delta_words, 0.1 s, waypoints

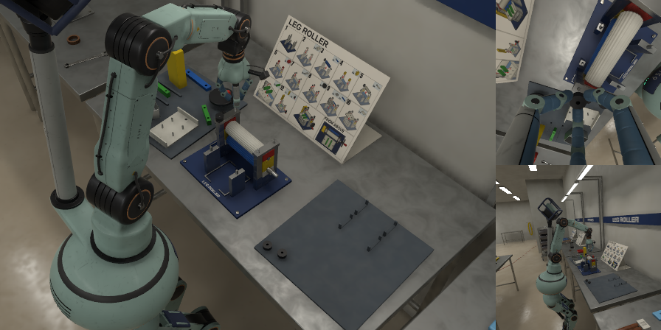R -36 1005 1135, 1 100 1, -80 1 -59, 20, tips 0 -18 146, 16 8 146, -17 8 146. Base. Camera 2076, 0 75 66, 100 0 0

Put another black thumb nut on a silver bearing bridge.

R down 5 ccw 4 close 14t500509497i492493496m508494496 B500500500
